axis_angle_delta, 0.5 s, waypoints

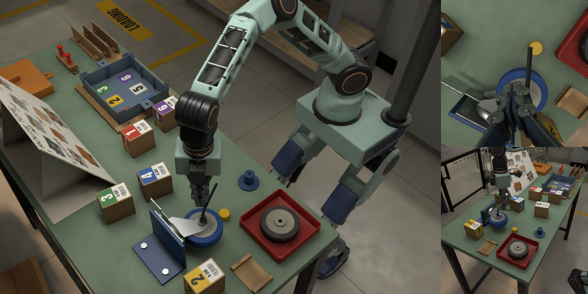R 589 62 134, 1 0 -100, -77 64 0, 0. Base. Camera 943 583 1025, -41 -52 -75, -79 61 1

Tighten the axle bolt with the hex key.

position: 2.3 6.1 0.0; rotation: -0.02 0.07 1.00 5.9
base: 0.0 0.0 0.0
